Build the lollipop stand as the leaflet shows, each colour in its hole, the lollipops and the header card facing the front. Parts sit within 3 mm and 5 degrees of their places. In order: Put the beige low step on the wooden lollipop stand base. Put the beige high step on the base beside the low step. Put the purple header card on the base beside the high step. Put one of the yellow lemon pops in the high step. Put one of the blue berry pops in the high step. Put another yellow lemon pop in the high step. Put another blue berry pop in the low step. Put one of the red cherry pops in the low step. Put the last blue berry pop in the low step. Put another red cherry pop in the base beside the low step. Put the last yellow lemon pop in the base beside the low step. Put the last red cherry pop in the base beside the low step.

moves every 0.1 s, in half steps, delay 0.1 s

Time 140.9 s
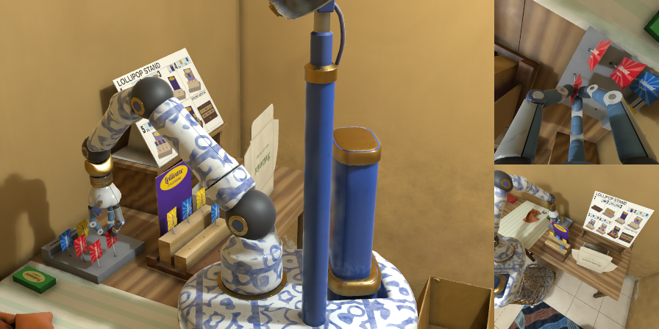C525 R403729635504600500414504551007t500486646i508506644m491506646e452616589

R535444481500502502500
R557444469
R577448461499502504500i499495498m506490495
R588456457497502504500
R596462458497504504500
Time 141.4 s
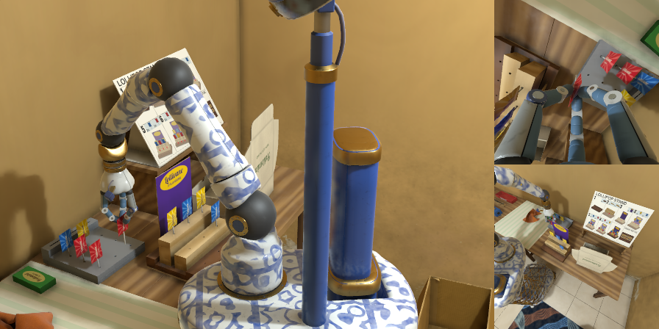C525 R418715626501600500415501553007t500486647i508506644m491506646e468602580

R601468464497504504500t500510495i500495499m505491495
R605476477497504504500
R610484490497504504500
R609494514497504504500
R605504536497504504500
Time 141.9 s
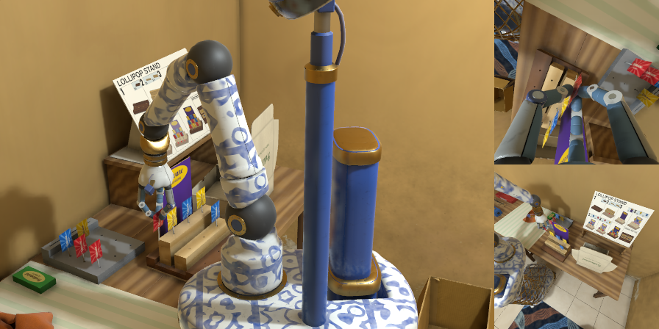C525 R445709621496600499417497556007t500486647i509506644m491506645e488593572

R594514558
R584520570498502502500
R569524571500502502500t500511495i501495500m505491496
R558524567500504502500
R544520552
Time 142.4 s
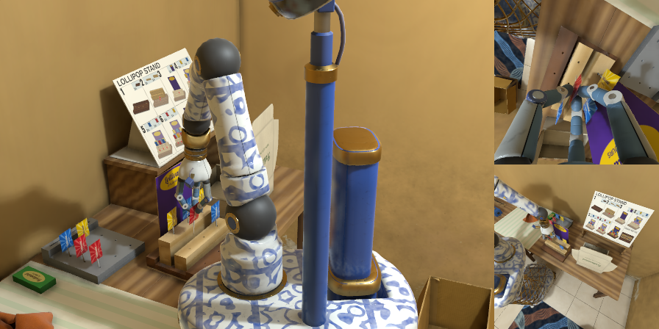C525 R465713638493600498419496558007t500486647i509505645m491506646e488595582

R533518539
R520516524
R512514513
R507510506
R504508501
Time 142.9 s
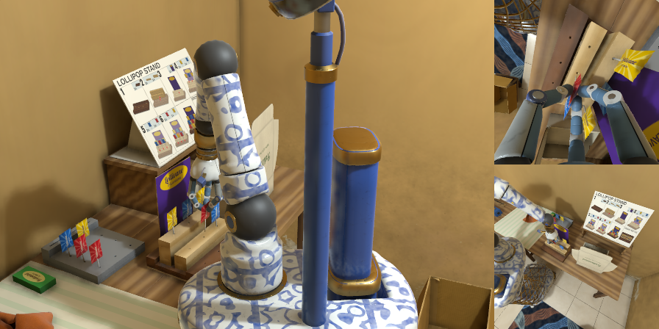C525 R469716643494600498419496558007t500486647i509505645m491506646e487597587

R502506500
R502504500500500502500
hold
hold
hold
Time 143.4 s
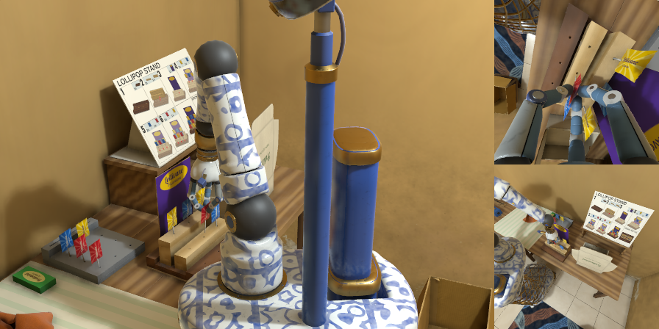C525 R469717643493600498419496558007t500486647i509505645m491506646e487598588

R502506500
R502510500498498502500
R500512500
R500512500498498502500
R500512500
R502512502
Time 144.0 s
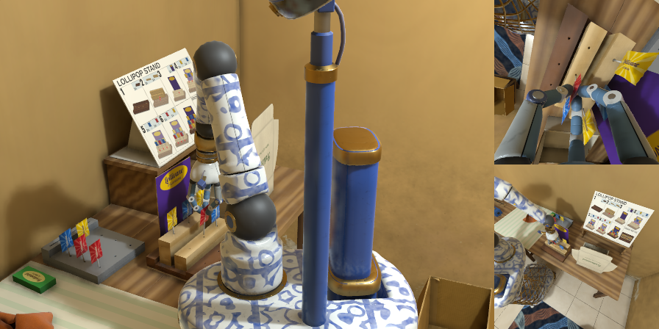C525 R468719643492600496418496557007t500486647i509505645m491506646e487599590

R501512504500500502500
R501512504
R501512504499500504500
R501512504499500506500
R501512504499500506500
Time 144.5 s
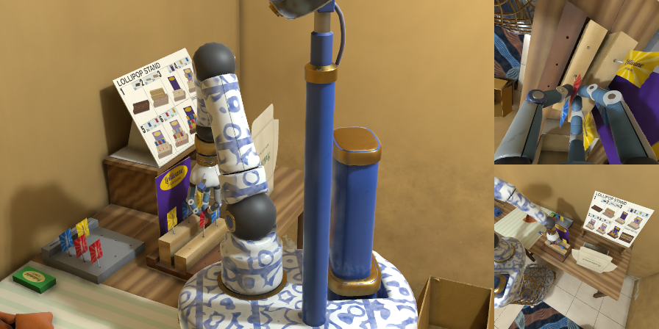C525 R468722644490599495418494557007t500486647i509505645m491506646e487600593

R499512504497500504500
R499512504497500504500
R499512504499500506500
R501510504
R502510502
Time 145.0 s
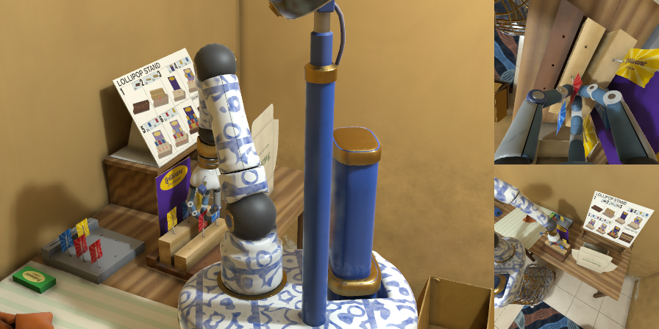C525 R467724645486599494418492557008t500486647i509506646m491506646e487601596

R502510502500500502500
R502508500
R502502498500500500500
hold
hold
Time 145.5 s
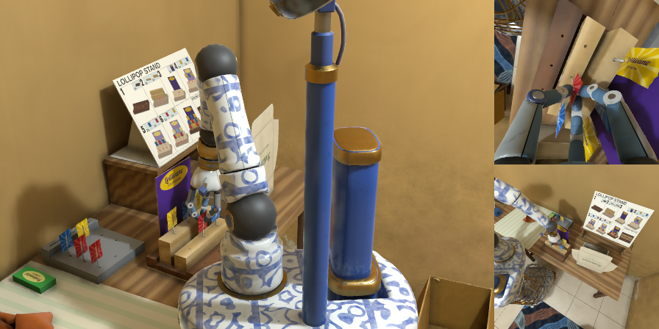C525 R466725645486599494418492557008t500486646i509506646m491506646e487602596

hold
hold
hold
hold
R502502502t500508496i500496499m504494497
R502502502502500500500t500503499i500498500m501498499
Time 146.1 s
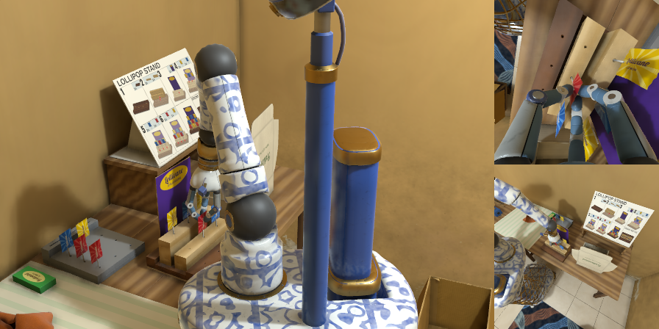C525 R466725645486599494418492557008t500486646i509506646m491506646e487602596

Rt500499500i501500500m499500500
R502502498500500500500t500499500i501501500m499500500
Rt500498500i502501500m498500500
Rt500498500i503501500m497501500
Rt500494500i506503500m493503500
